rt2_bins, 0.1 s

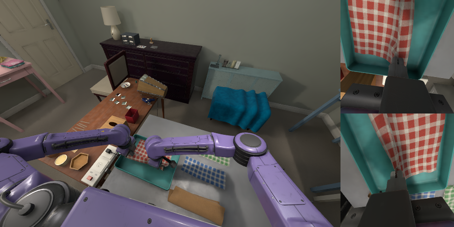R 314 127 80, 0 0 -100, 99 -12 0, 2. L 330 299 85, 0 1 -100, -99 13 0, 1. Base. Camera 126 19 730, 64 15 -75, 23 -97 0

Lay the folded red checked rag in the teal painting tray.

0 124 128 123 128 126 128 255 123 128 122 127 126 128 255 128 128 128
